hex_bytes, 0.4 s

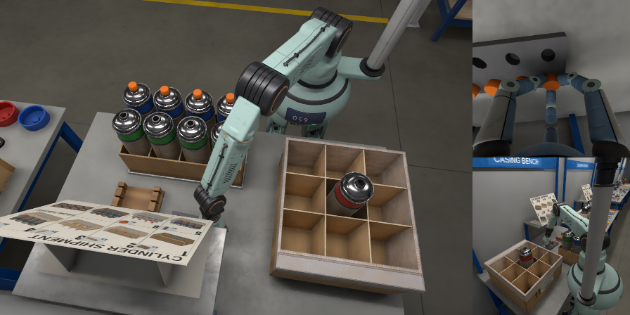R -84 1045 239, -3 97 -22, 67 -15 -73, 22, tips 0 -18 146, 17 10 146, -16 9 146. Base. Camera 1083, 0 88 47, 100 0 0

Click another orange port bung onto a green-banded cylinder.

7E1815754800800800F3E800800800800800800800800800800800800
